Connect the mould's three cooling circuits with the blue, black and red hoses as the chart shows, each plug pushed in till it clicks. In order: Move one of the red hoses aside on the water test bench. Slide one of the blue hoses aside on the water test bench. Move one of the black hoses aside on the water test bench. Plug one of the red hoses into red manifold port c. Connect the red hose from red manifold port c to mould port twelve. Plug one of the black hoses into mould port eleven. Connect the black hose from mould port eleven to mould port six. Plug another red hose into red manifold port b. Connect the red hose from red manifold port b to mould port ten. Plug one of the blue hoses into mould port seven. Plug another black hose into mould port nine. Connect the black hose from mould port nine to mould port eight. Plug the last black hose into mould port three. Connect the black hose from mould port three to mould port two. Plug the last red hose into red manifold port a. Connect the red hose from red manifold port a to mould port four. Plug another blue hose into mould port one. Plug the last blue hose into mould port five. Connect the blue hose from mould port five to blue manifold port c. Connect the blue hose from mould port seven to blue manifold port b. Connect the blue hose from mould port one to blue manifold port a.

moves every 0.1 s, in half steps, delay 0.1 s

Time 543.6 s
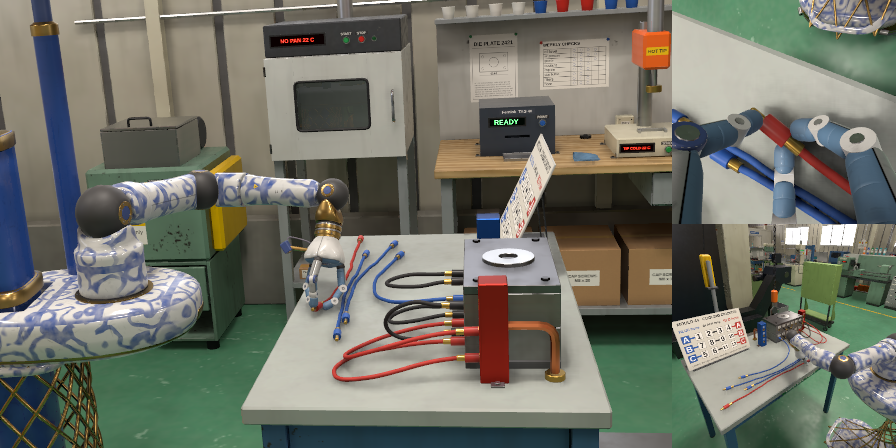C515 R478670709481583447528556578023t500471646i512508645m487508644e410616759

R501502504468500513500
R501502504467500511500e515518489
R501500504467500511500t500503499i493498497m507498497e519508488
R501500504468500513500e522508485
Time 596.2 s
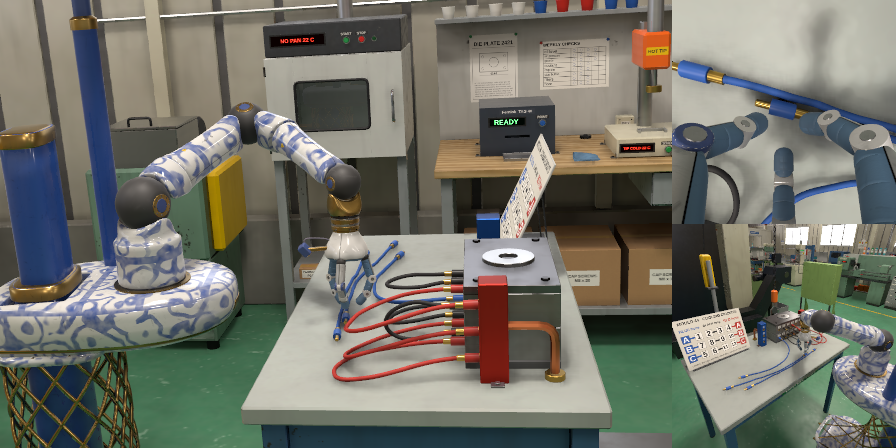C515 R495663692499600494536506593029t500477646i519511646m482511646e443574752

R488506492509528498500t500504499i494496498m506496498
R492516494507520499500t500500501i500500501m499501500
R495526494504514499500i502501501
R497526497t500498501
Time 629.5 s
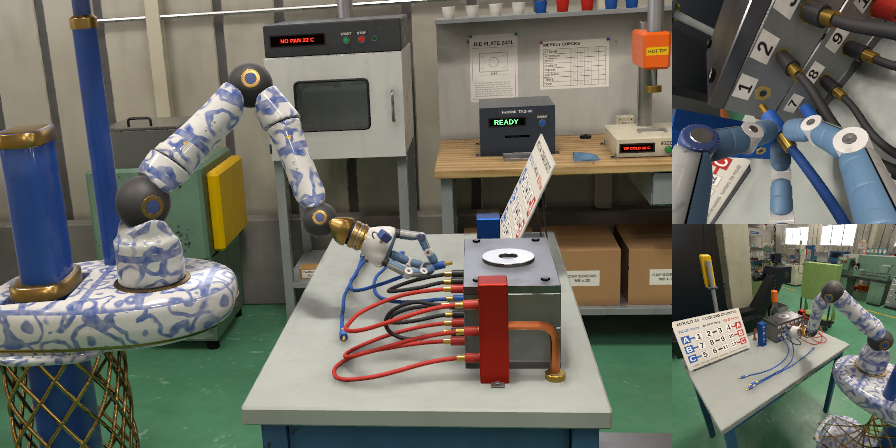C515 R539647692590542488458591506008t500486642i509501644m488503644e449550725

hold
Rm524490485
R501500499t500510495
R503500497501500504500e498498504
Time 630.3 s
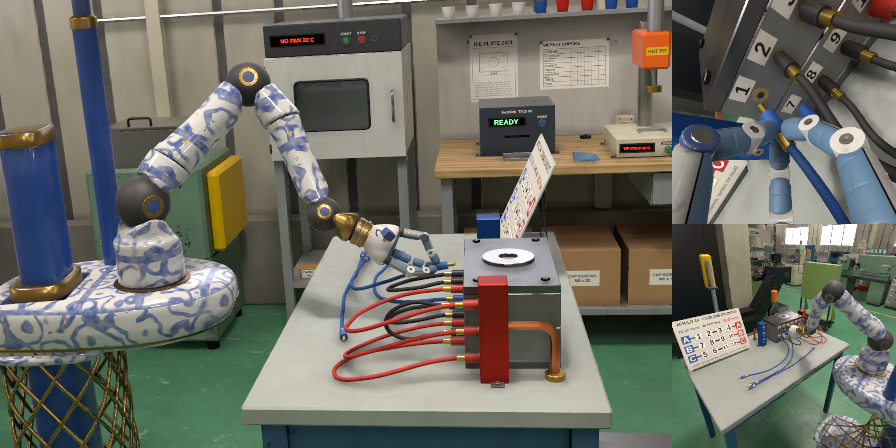C515 R540646692586549487452587507008t500486642i509501644m488502645e448549725

R512496495502500514500t500511495e494484479
R509496495502500514500e497486479
R507496496502500511500
R506498497501500507500i477491484m526490483
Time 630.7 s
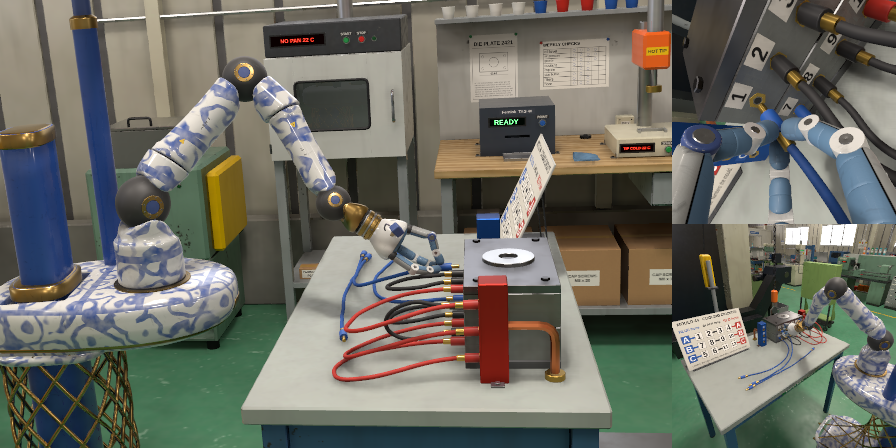C515 R542646691581557488443582509007t500486642i509501644m488502645e447546721

R506498497500500506500
R507498499
R510500499501500501500
R511500498
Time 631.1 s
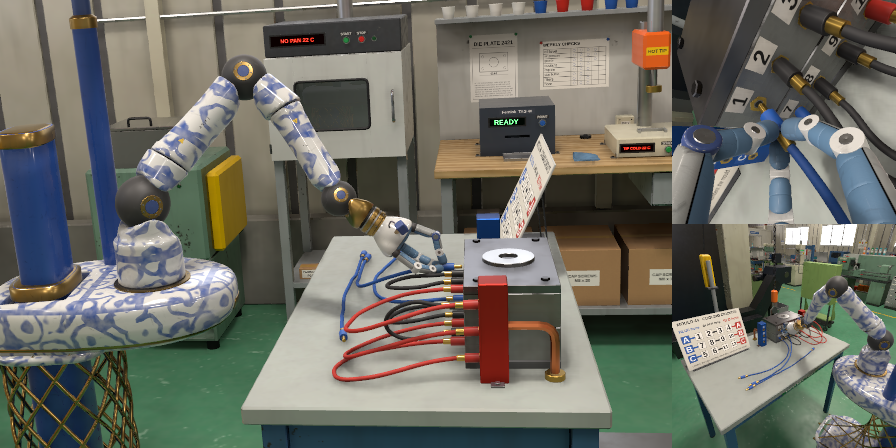C515 R544646690580559488441580509007t500487642i509501644m488502645e447545720

R511500498
R511500498
R513500499
hold
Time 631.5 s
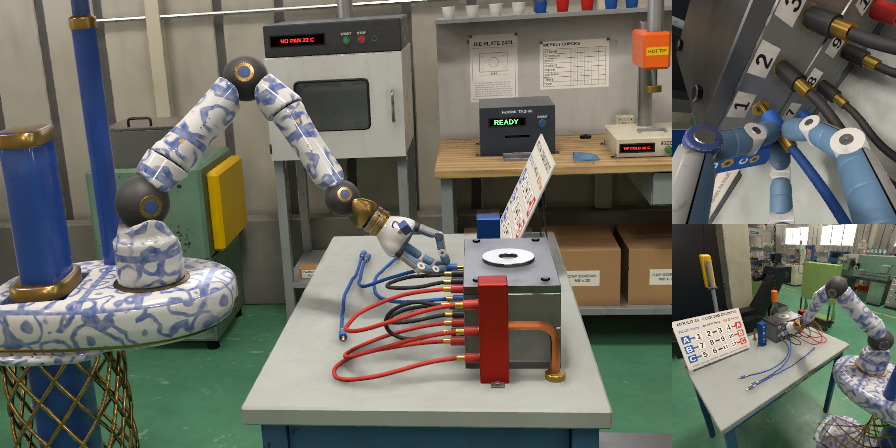C515 R545646690579560488441580509007t500488642i509502645m488503646e448546719

hold
R503500500e493506498
R496500501e490504501
Rt500510495i476490484e494500500
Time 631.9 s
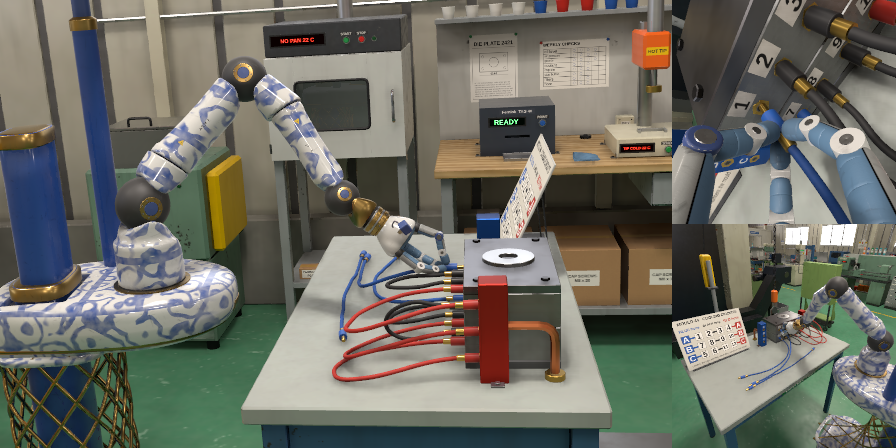C515 R544646690579560488441580509007t500487642i509501645m488503646e446546719

R499498501
R504500502
R506500500
R507498499
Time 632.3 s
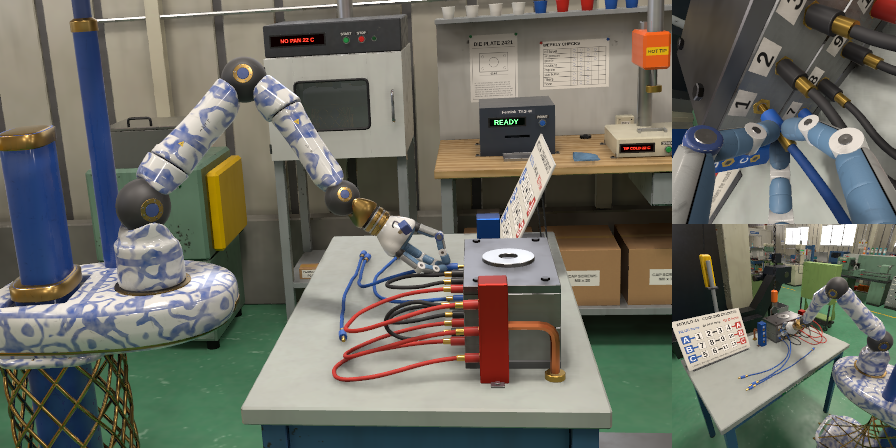C515 R545646691579559488441580509007t500487643i509501645m488503646e447546719

R509498498
R511500498
R511500498
hold
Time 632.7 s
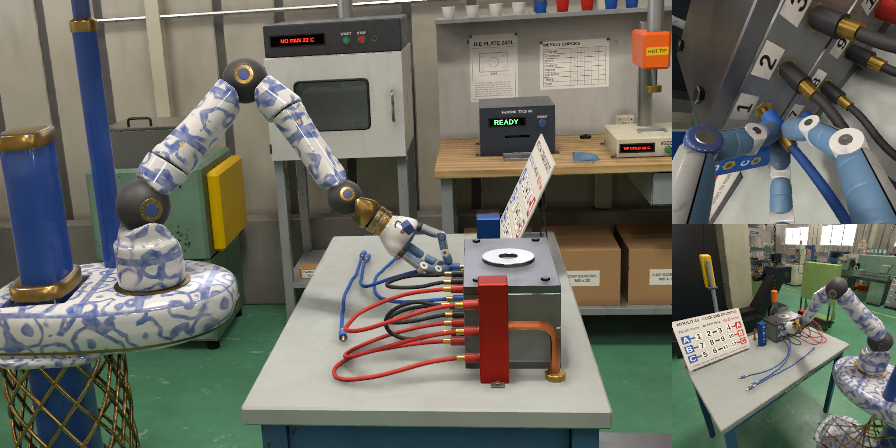C515 R546646690579560488441580509007t500488642i509502645m488503646e448547719

R506500500m526488483
hold
hold
R507500499t500512493i474488480m529487479
R513498499i473488480m530487479
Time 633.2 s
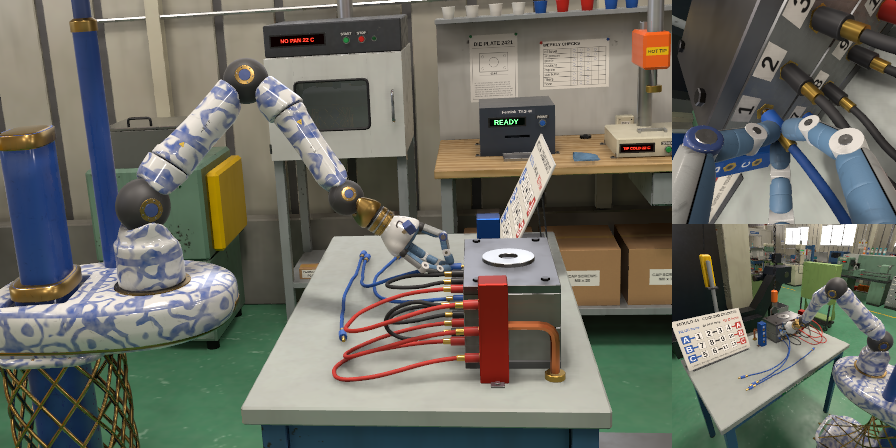C515 R547646690579560488441580509007t500488642i509502645m488503646e448547718

R516500499m530487478
R519500497i473488479m530486478
R521500497t500511494
R524500497t500511494m529486479
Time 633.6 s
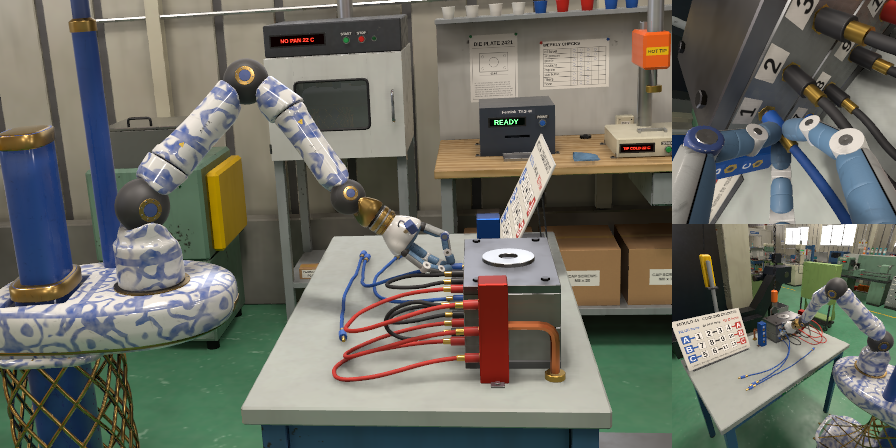C515 R548646690579560488441580509006t500489642i509502645m488504646e448547718

R527502497i473487480
R523502498
R524502497
hold
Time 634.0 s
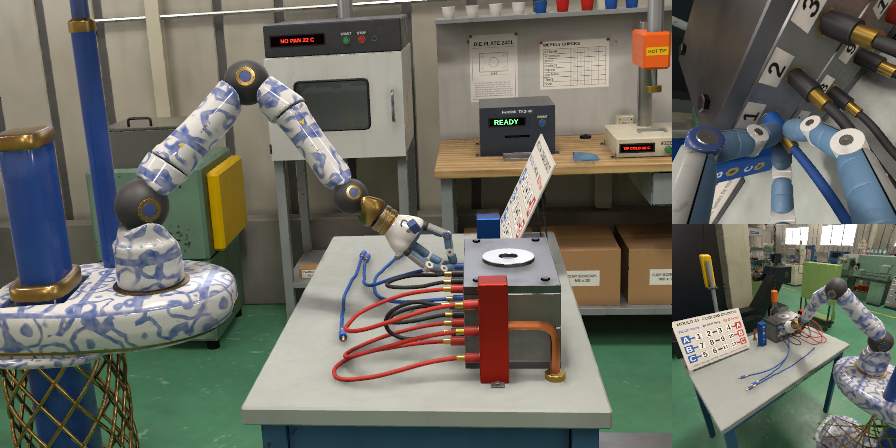C515 R549645690579560488441580509005t500490641i509503645m488505646e449548717

hold
R514502498t500505497i485493491m516492491
R507502499t500499500i499500500m501500500
R506504500i501500500m499500500
Rt500498500i501501500m499501500
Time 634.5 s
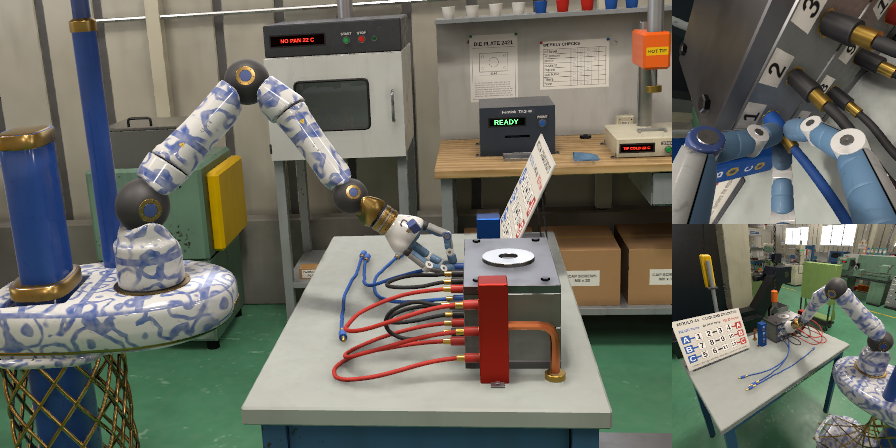C515 R549645690579560488441580509007t500489641i510504645m487506647e449547718

Rt500498501i501501500m499501500
R506500500t500497501i502501500m499501500
R497482500t500496501i503501500m498501500
R484462501t500497500
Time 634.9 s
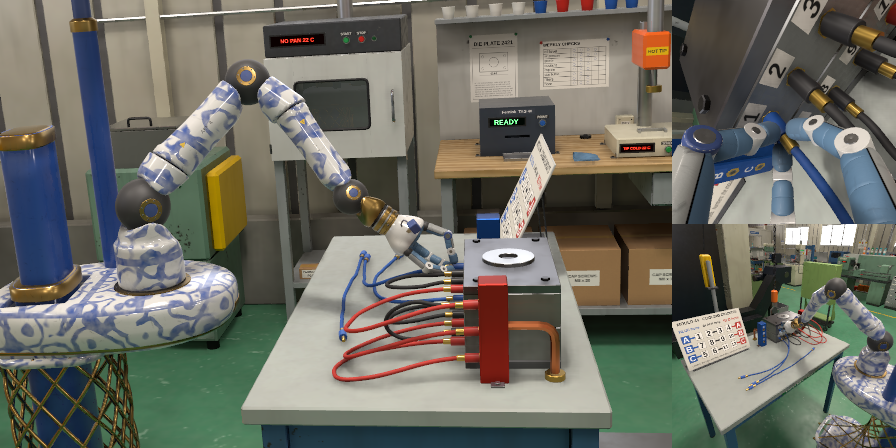C515 R549645690579560488441580509012t500487642i511505645m485508647e448547718

R456454497506504503500t500489502i511507500m491505499
R432456491514508506500t500483503i515510501m488508500
R426464487526514514500t500484503
R426474484539522521500t500491502i508506501
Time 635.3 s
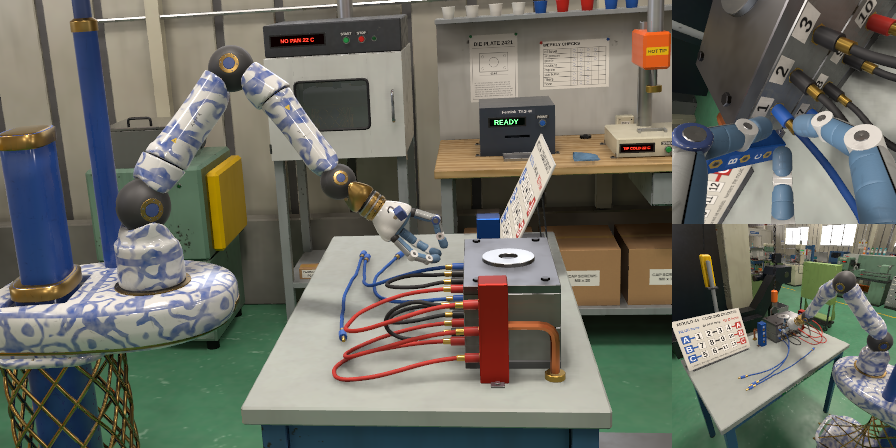C515 R538636689577563489439578517036t500474644i522512646m477512646e436535710

R433480483540526523500t500498502
R441482483537524523500t500500501m499501500
R443486482533526524500t500500501
R438490470531534528500
